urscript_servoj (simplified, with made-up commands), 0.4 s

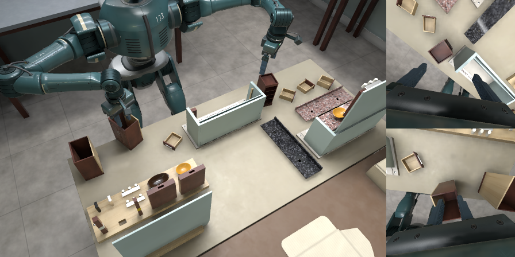R joints 107 60 -104 131 -83 85 -130, 335 -211 188, 0 0 -100, 35 -94 0, 32. L joints 107 79 -91 105 98 -103 58, 395 412 260, 0 -1 -100, 51 -86 1, 110. Torso joints 378. Base. Camera 1045 -292 1039, -52 28 -81, 47 88 0
right: servoj([1.8700, 1.0396, -1.8146, 2.2939, -1.4457, 1.4853, -2.2679])
right: rq_move(180)
left: servoj([1.8604, 1.3755, -1.5941, 1.8339, 1.7045, -1.8012, 1.0042])
left: rq_move(0)
set_torso([0.378])
set_base([0.000, 0.000, 0.0000])

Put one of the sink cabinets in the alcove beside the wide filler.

right: servoj([1.8790, 1.1454, -1.8149, 2.3705, -1.4537, 1.5093, -2.3011])
left: servoj([1.8596, 1.3752, -1.5946, 1.8323, 1.7043, -1.8005, 1.0028])
set_base([0.000, 0.000, -0.0001])
